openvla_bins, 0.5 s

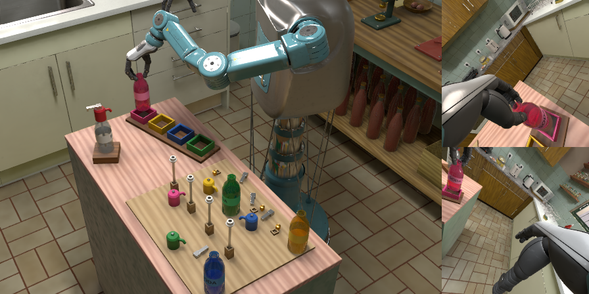R -167 -553 2207, 0 77 63, -98 13 -16, 96, tips 15 -12 123, 21 106 124, 4 106 125. L -288 -254 1920, 0 78 63, 94 -20 26, 18, tips 16 -29 125, 24 -63 125, 6 -62 126. Base. Camera 2098, 0 -77 -63

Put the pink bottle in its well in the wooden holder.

128 128 128 128 128 128 255 128 128 128 128 128 128 128 128 128 128 139 137 128 130 128 9 127 129 128 128 128 128 128 128 128 128 128 128
